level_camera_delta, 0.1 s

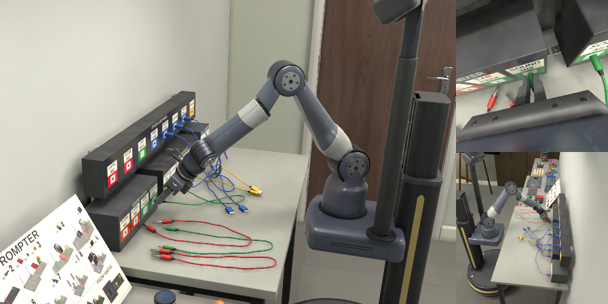R -195 706 1490, -61 78 14, 22 0 98, 10. Base. Camera 758, 1 34 94, 100 -3 0

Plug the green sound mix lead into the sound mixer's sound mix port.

R491500502501501502490 B500500500
